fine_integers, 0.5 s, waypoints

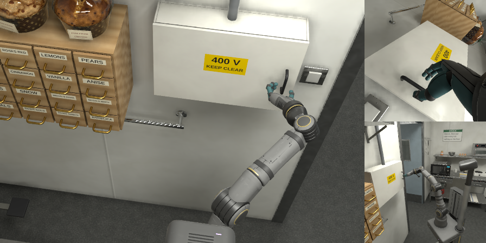R 276 -479 1334, 47 -82 -32, 87 50 0, 41, tips 13 13 105, 18 66 106, 4 65 105. Camera -287 416 2549, 44 -37 -82, -61 -79 4
27572,-47896,133381,9836,17019,-7080,4057,1306,1252,10469,1773,6625,10574,352,6514,10523

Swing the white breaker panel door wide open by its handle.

29225,-50670,132381,9890,17003,-7009,2280,1316,2089,10471,1771,5369,10577,355,5553,10524
